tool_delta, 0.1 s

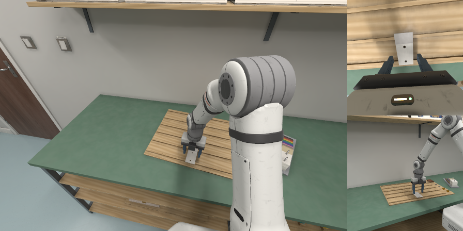R 94 645 459, -1 100 0, 95 0 -30, 65. Base. Camera 698, 0 65 76, 100 0 0

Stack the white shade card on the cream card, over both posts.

R500500505
